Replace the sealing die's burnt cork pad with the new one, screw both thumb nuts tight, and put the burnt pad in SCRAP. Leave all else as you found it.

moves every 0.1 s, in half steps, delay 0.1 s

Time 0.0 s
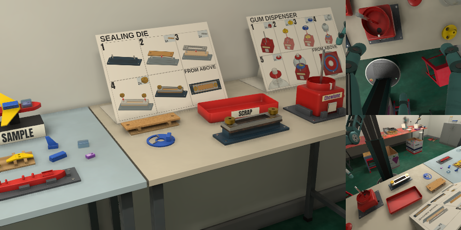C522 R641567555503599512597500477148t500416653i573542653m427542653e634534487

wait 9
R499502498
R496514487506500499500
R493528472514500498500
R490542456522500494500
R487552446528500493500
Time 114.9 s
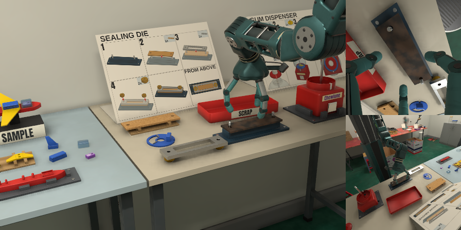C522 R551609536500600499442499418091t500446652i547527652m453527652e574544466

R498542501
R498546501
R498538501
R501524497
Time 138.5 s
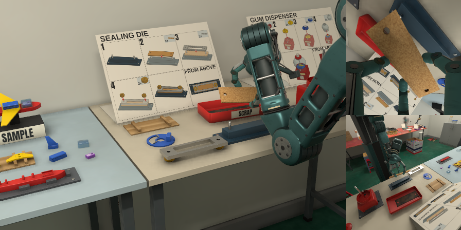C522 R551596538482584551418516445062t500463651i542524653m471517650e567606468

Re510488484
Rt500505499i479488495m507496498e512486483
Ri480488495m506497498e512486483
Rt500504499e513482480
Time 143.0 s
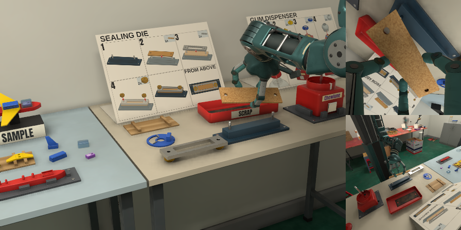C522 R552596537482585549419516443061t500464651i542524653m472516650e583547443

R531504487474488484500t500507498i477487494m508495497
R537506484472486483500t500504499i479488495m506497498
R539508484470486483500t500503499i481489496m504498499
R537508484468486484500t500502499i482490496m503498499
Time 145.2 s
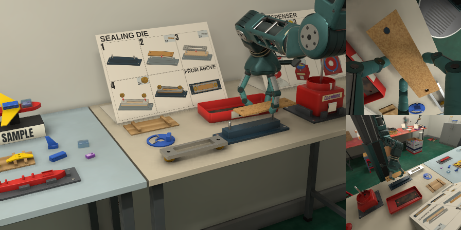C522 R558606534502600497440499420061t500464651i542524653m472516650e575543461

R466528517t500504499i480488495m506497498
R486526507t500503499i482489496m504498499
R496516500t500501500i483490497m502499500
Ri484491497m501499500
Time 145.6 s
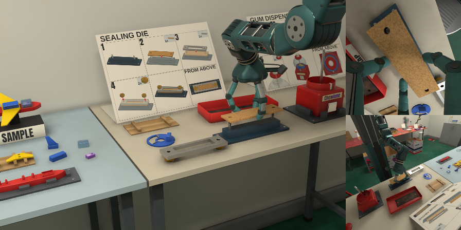C522 R551612537502600497440499420061t500464651i542524653m472516650e570539468

R500500500m502499499
hold
hold
R500502500t500503499i483490496m503498499
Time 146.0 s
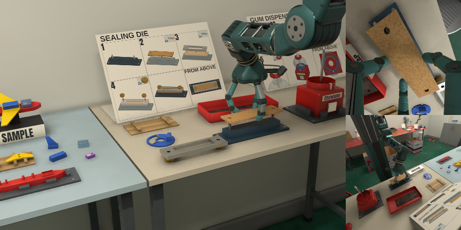C522 R551612537502600497440499420062t500463651i542524653m471517650e570539468

R502504499t500504499i481489496m505497499
hold
Rt500504499
hold
Rt500503499i482490496
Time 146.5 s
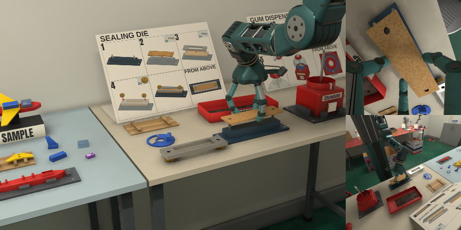C522 R551613537502600497440499420062t500464651i542524653m472516651e570539468

R500502500t500502499i483490496m503498499
R500506500i483490497
R498510501
Rt500505499i480488495m506496498
R500502500t500507498i477487494m509495497
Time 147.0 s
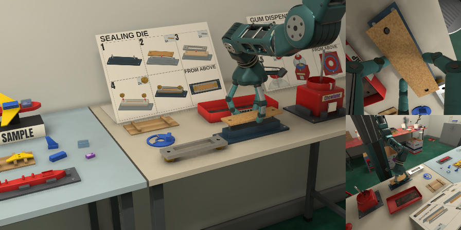C522 R551614537502600497440499420062t500463651i542524653m471517651e570539468

Rt500508498i476486493m510494496
Rt500507498i477486494m509495497
Rt500505499i478487495m507496498
R500506500t500504499i479488495m506497498
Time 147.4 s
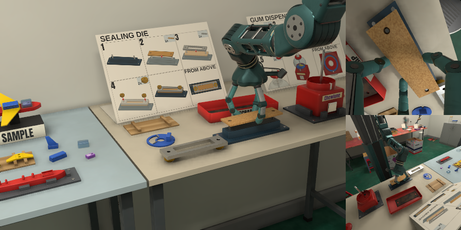C522 R551614537502600497440499420060t500465650i542524653m472516650e570539468

R500512500i480489495m505497498
R500514500t500503500i481489496m505497499
R500512500m504497499
Rt500504499
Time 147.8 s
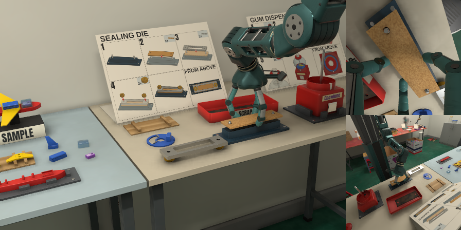C522 R551617537502600497440499420061t500464651i542524653m472516650e569539469

Rt500503499
R500500500t500502499i483490496m503498499
Ri484491497m502499500
Rt500501500
R500504500t500497500i489494498m497502500
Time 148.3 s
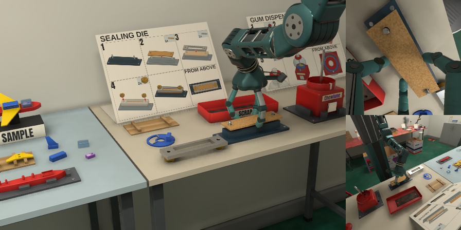C522 R551617537502600497440499420062t500463651i542524653m471517651e569538469

R500508500t500490501i497499499m490506501
R500510500t500486502i502501500m485509502
R500510500t500488501i504502500m486508501
Ri504502500m491505500
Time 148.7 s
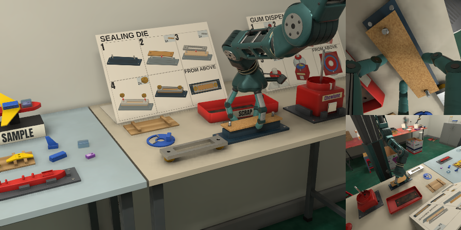C522 R551619537502600497440499420074t500454652i542524652m463521652e569538470

Rt500498500m497502500
Ri501500500
hold
R500494500t500501500i499499500m501499500
R500472500t500505500i494496500m506497500
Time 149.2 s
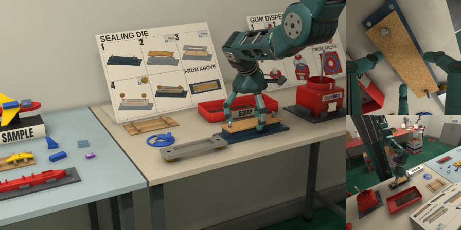C522 R551619537502600497440499420087t500448653i545526652m455526652e569538470

R498452492503500501500t500501500i499499500m501499500
R498452459511500508500
R497464424520500515500
R498472399527500518500
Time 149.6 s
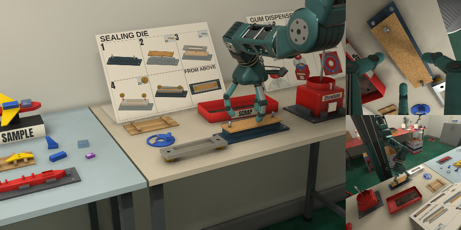C522 R551611534499600501440500420082t500450653i542525652m457525653e572542463

R497476388529498519500
R496480386530498521500
R493482388530500521500
R475484401523500516500
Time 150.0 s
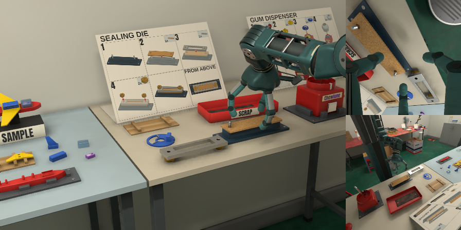C522 R550606512486597522440509421084t500450653i543525652m456525652e588547435

R450490420511498510500
R422502462496498500500
R400514504480498487500
R387518528471498481500
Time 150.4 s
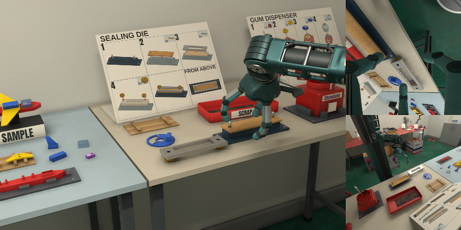C522 R540603496480593531440513421084t500450653i544525652m456525652e596546430

R388518534468498480500
R399516531471500481500
R413514527474500484500
R436514520480500487500
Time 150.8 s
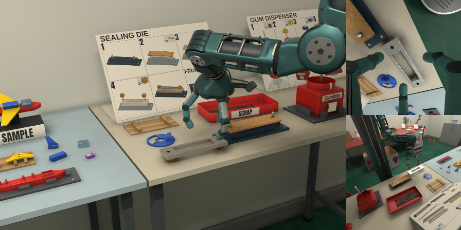C522 R517608502493599510441505419084t500450653i543525652m456525652e567544448

R461518512488500493500
R482516504
hold
R500500500500498500500
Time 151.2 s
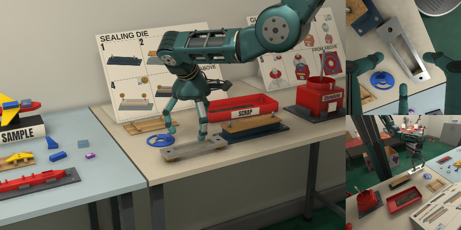C522 R507611505500600500441500419084t500450653i543525652m456525652e552537457

hold
R500500500500500500500
R500502500
R500518500
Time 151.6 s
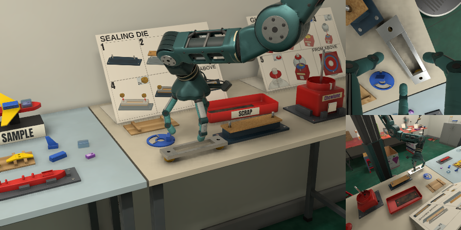C522 R507611505500600500442500419084t500450653i543525652m456525652e552537458

R498540501500498500500
R500546500
R500542500
R500526500
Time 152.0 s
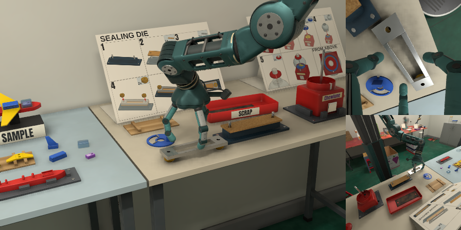C522 R507618505500600500443500418084t500450653i543525652m456525652e549535459

hold
hold
Rt500502500i499499500m501499500
R500502500500498500500t500507500i494496500m506496500
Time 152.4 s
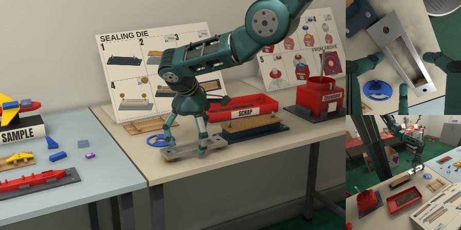C522 R507621505500600500443500418084t500450653i543525652m456525652e548534460

Rt500512500i490494500m510494500
R500500500500500500500t500511500i490494500m510494500
Rt500503499i495497499m505497499
Rt500506498i488493497m510494497
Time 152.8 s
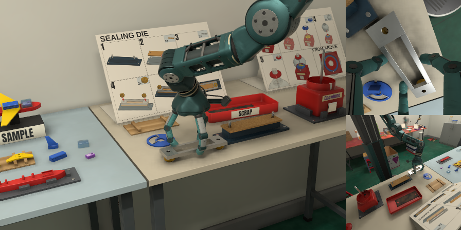C522 R507621505500600500443500418067t500459653i537522653m464521653e548534460

R500500500t500512496i480489494m517490494
Rt500514496i479488493m517490494
Rt500512497i480488494
hold
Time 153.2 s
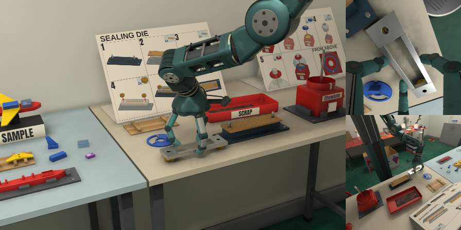C522 R507622505500600500443500418060t500463651i537522652m469518651e547534460

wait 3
R501498502m512493496
hold
R500498500
hold
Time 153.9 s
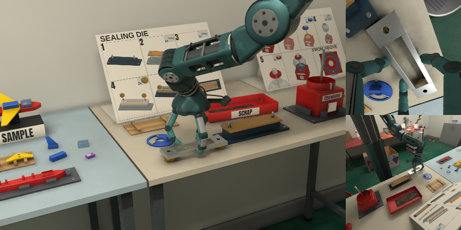C522 R507621505500600500443500418059t500465651i538522652m470517650e548534460

hold
R500476500
R502450499
R517436494506500504500
R539434488510500506500
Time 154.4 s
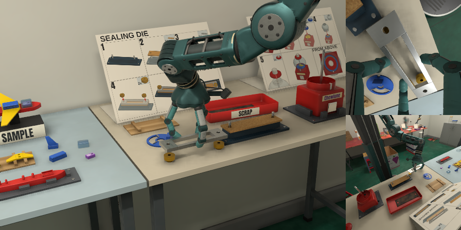C522 R507614505500600501443500418059t500465651i538522652m470517650e550536458

R567454479517500512500
R590480470524500517500
R605498465529500519500
R606502467529500519500
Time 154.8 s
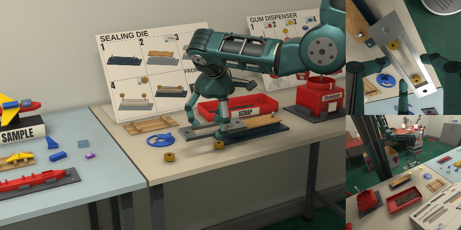C522 R522607501489598515443506418058t500465651i538522653m470517650e571545446

R605502469527500520500
R602500477527502518500
R580500515510502506500
R550500562490500494500
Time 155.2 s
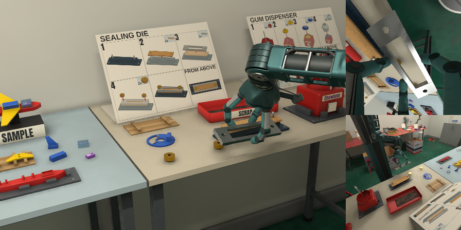C522 R544607496477591533441514421058t500466651i538522653m471517650e599546428

R523500598479500484500
R509500611473500480500
R502498615470500479500
R503496612469502477500
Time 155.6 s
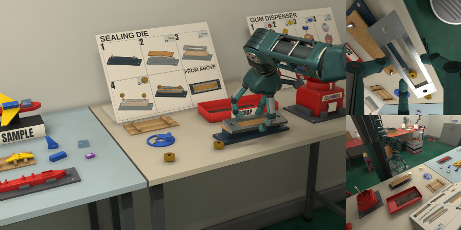C522 R550607516487598518442507419058t500466651i538522653m471517650e588547434

R506496599473502480500
R504498587476500483500
R503510556486500489500
R501524524495500494500
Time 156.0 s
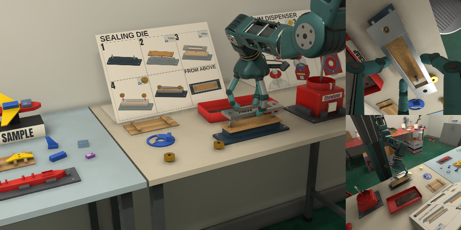C522 R551607535500600498442499418058t500466651i538522653m471517650e573542462

R501524502
hold
hold
hold
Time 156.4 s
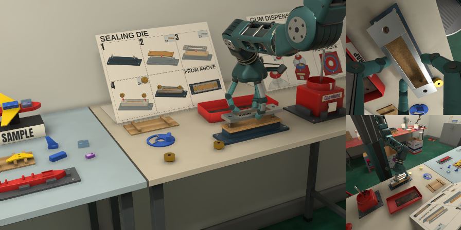C522 R551611537502600497442499418058t500466651i538522653m471517650e570540467

hold
hold
hold
R499500498
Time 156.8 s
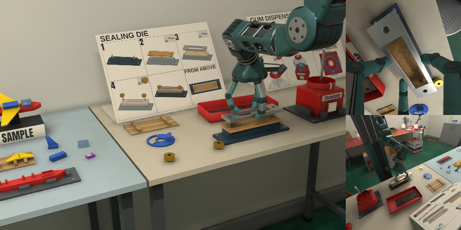C522 R551611537502600497442499418058t500466651i538522653m471517650e570540467

hold
R500500500
hold
hold
R500502500
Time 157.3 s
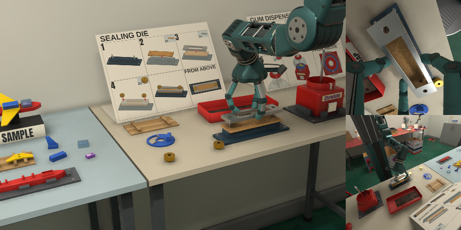C522 R551611537502600497442499418058t500466651i538522653m471517650e570540467

hold
R500502500
hold
hold
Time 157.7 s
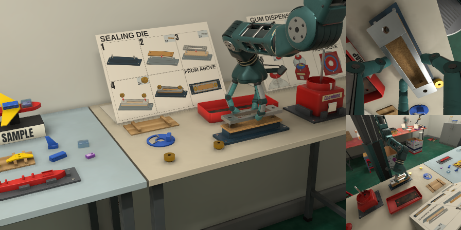C522 R551612537502600497442499418058t500466651i538522653m471517650e570540467

hold
hold
R499498498
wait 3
R500504500
R500510500
hold
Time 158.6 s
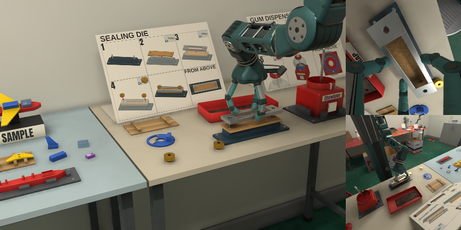C522 R551612536502600497442499418058t500466651i538522653m471517650e570540467

hold
hold
hold
R502504499
R502510499500502500500
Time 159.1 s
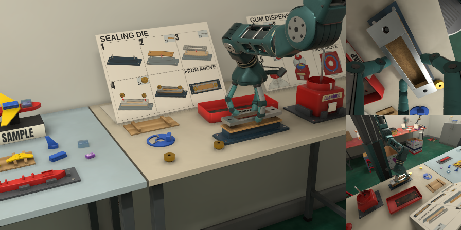C522 R551613536502600497442499418058t500466651i538522653m471517650e570539467

R502514499
R500512500
R500506500
R500502500
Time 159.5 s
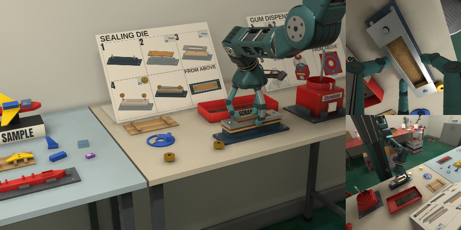C522 R551616536502600497442499419058t500466651i538522653m471517650e570539468

hold
hold
R500502500t500507498
R500504500t500502499i485491496m506497499
Rt500493501i495497499m495503501
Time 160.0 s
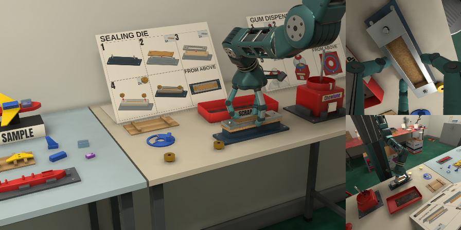C522 R551616536502600497442499419058t500466651i538522653m471517650e570539468

R500504500500498500500t500487502i503502500m488507502
Rt500486502i504502500m486508502
R499502498500500500500t500490501i504502500m486508502
R499490498t500497500m492505501
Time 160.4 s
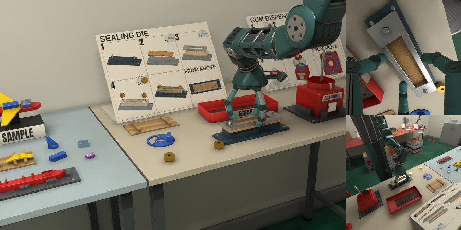C522 R551617536502600497442499418077t500453653i541524653m461523652e570539468

R500474500i501500500m499501500
R500468500
R502468499m502499500
R499480498
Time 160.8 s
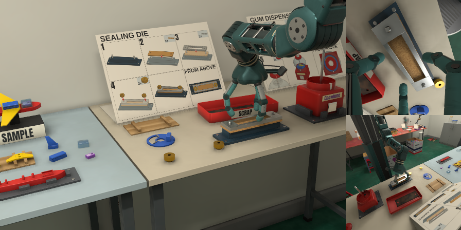C522 R551611536502600498442499419082t500451653i542525653m457525652e570540467

R500494500
hold
hold
R491494491498492501500t500503500i498499500m502499500
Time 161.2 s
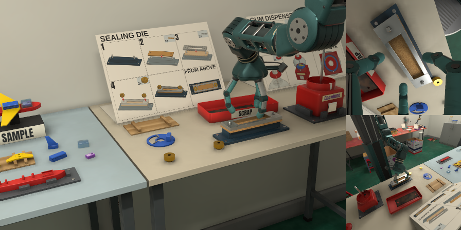C522 R551610536502600498442499419081t500451653i542525653m458524652e571540466

R482488482498482501500t500508500i493496500m507496500
R474484473497472499500t500512500i490494500m510494500
R468484466496464500500t500512500i490494500m510494500
R467488463496462502500t500512500i489494500m510494500
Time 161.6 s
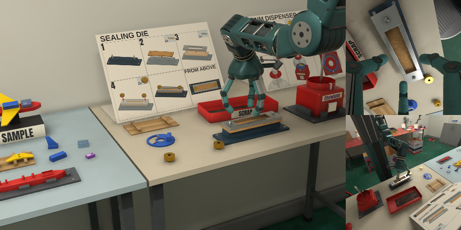C522 R547607532502600496455498411064t500460653i536521653m465520653e571541463

R464492462496460502500t500503499i496498499m504498499
R465496464496460502500t500509498i489494497m511494497
R465498464495462503500t500502500i497498500m503498500
R465500464495462503500t500505499i494497499m505497499
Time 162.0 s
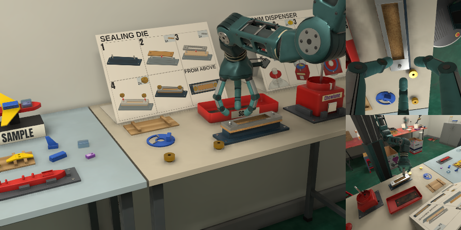C522 R539606524503600494483495402043t500470651i526515651m474515651e573543457

R465504464496462502500t500498501i502501502m498501502
R466510466497462504500i502501501
R465516464495462504500t500498501m498501501
R468522466495464504500
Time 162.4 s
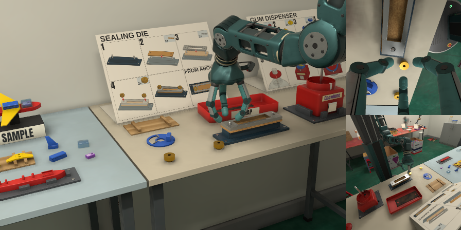C522 R532607516503600492512492401043t500470652i526515652m474515653e573544453

R473526471496468502500
R481528480496478502500
R488528488497488504500
R495518494499494503500
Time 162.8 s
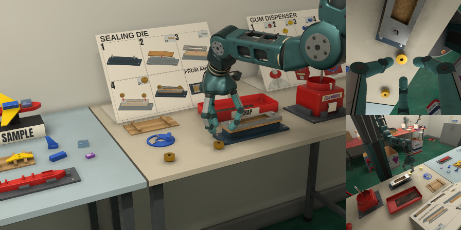C522 R526613511504599490532489406044t500470652i526515653m474515652e574545451

hold
hold
hold
R500500500
R500512500
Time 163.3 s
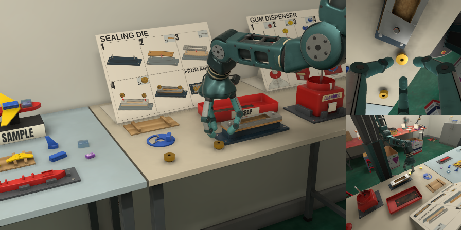C522 R526614510503599490534490406044t500470652i526515653m474515652e574545451

R500532500
R500544500
R500542500
R498530501
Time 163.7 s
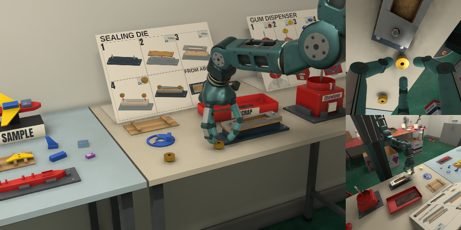C522 R526620510503599490534489406044t500470652i526515653m474515652e573544452

hold
hold
hold
hold
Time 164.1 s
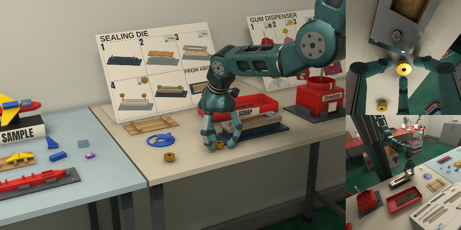C522 R526624510503599490534490406044t500470652i526515653m474515652e572544453

R502500499t500506500i495497500m505497500
Rt500511500i490494500m510494500
Rt500512500i489494500m510494500
Rt500502499i497498499m502499499
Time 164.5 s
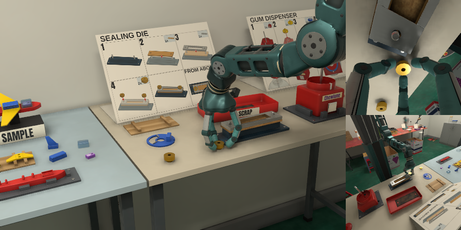C522 R526624510503599490533490406030t500477653i521512653m479512653e572544452

Rt500506497i492496496m508496496
Rt500511494i486492491m515492491
Rt500515493i482490490m518489490
hold
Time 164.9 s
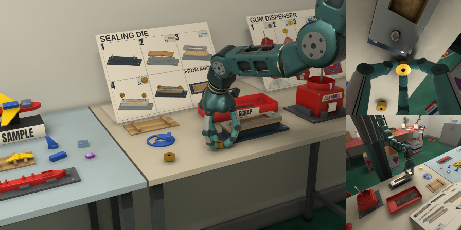C522 R526624510503599490533490406024t500480652i517510651m482510651e572544452

R500496500
R503476501502502499500i483490490m518490490
R506452504505504502500t500514493i482490490
R518438509514510506500t500515493m518489490
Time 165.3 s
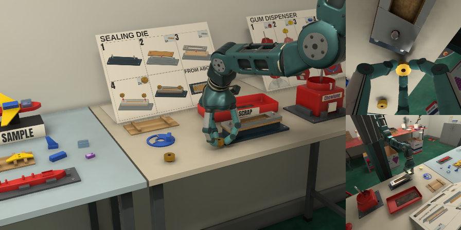C522 R526620510503600491533491406023t500480651i517510651m483510651e573544452

R530432517522516509500
R535432521525520510500i482489490
R535432523526522512500
R535434523527522514500
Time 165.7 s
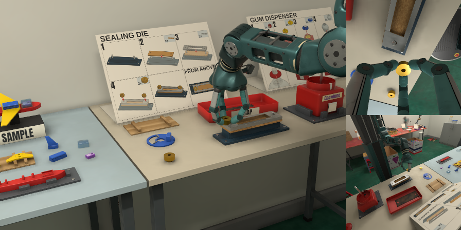C522 R532606514496600507521508403023t500480651i517510651m482510651e580546444

R535434523527520514500
R535434523525520515500
R537432522526520516500
R537434522527520518500
